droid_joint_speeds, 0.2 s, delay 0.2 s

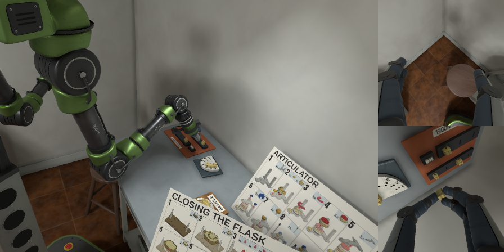R joints 13 7 109 -24 -95 -53, 603 -365 140, 71 -1 -70, 50 71 49, 5, tips 0 -12 145, 12 12 147, -12 7 146. L joints 30 10 90 45 -81 58, 610 416 53, 57 20 -80, 21 -97 -9, 126, tips 0 75 145, 12 -74 147, -12 -74 147. Torso joints 699. Base. Camera -331 -768 849, 75 36 -56, 48 -87 9

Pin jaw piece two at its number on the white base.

[0.15, 0.09, -0.18, 0.08, 0.35, -1.38, 1.00, 0.000, 0.000, 0.000, 0.000, 0.000, 0.000, 0.000, 0.000, 0.000, 0.00, 0.00, 0.00, 0.00, 0.00, 0.00, 0.00, 0.000, 0.000, 0.000, 0.000, 0.000, 0.000, 0.000, 0.000, 0.000, 0.000, 0.000, 0.000, 0.00]
